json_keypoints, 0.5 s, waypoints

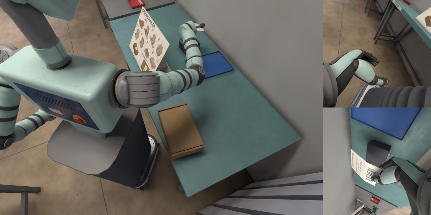R 728 -241 990, 98 21 0, 0 0 -100, 0, tips 13 36 104, 18 44 105, 3 44 105. L 119 268 732, 39 -80 -45, -68 -58 45, 50, tips 13 -8 105, 17 -70 105, 3 -71 105. Base. Camera -193 -391 1589, 46 18 -87, 32 -95 -3
{"right": {"points": [610.8, -266.0, 989.7, 728.2, -241.3, 999.7, 728.3, -241.4, 979.7], "thumb": [13.2, 36.1, 104.1], "index": [17.7, 44.2, 105.2], "middle": [3.2, 44.2, 105.0]}, "left": {"points": [72.2, 364.3, 785.8, 95.4, 247.6, 747.7, 142.8, 288.1, 716.3], "thumb": [13.0, -8.1, 104.8], "index": [17.4, -70.0, 105.3], "middle": [3.0, -70.7, 105.4]}, "base": [0.0, 0.0, 0.000]}

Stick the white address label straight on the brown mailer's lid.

{"right": {"points": [608.6, -267.8, 990.7, 726.0, -243.1, 1001.1, 726.1, -243.1, 981.1], "thumb": [15.0, 50.8, 98.1], "index": [16.8, 34.2, 101.0], "middle": [3.6, 40.2, 102.8]}, "left": {"points": [70.5, 363.3, 786.6, 93.9, 246.7, 748.2, 141.1, 287.1, 717.2], "thumb": [13.3, -8.3, 104.9], "index": [17.4, -69.5, 105.3], "middle": [3.0, -70.9, 105.4]}, "base": [-40.1, -11.0, -0.191]}
